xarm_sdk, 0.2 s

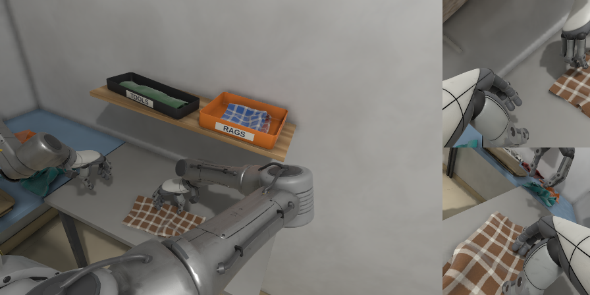R 586 -27 38, -1 4 -100, -15 99 4, 56, tips 13 15 134, 25 87 136, 7 87 135, -11 87 131. L 508 202 128, 9 0 -100, -99 9 -9, 40, tips 14 -23 134, 25 -79 135, 7 -79 135, -12 -79 132. Base. Camera 62 -352 752, 78 25 -57, 38 -91 13
right.set_servo_cartesian([586.3, -27.0, 38.4, 177.8, -0.2, -171.6])
right.set_gripper_position(456)
right.move_thumb(12.7, 15.0, 134.2)
right.move_index(24.6, 86.6, 135.6)
right.move_middle(6.5, 86.8, 135.4)
right.move_ring(-11.3, 87.1, 131.4)
left.set_servo_cartesian([507.7, 202.2, 128.0, -174.9, 0.7, -95.1])
left.set_gripper_position(325)
left.move_thumb(14.0, -23.0, 134.1)
left.move_index(24.8, -78.7, 135.2)
left.move_middle(6.5, -79.0, 135.1)
left.move_ring(-11.6, -79.0, 131.6)
base.move(0.0, 0.0, 0.0)

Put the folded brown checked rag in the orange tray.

right.set_servo_cartesian([592.4, -22.7, 40.4, 177.8, -0.2, -171.6])
right.set_gripper_position(454)
right.move_thumb(13.1, 14.9, 134.4)
right.move_index(24.6, 86.2, 135.6)
right.move_middle(6.5, 86.9, 135.4)
right.move_ring(-11.2, 86.8, 131.4)
left.set_servo_cartesian([507.6, 202.0, 127.9, -174.9, 0.7, -95.1])
left.set_gripper_position(327)
left.move_thumb(13.9, -23.1, 134.1)
left.move_middle(6.8, -79.4, 135.8)
left.move_ring(-11.5, -79.9, 132.5)
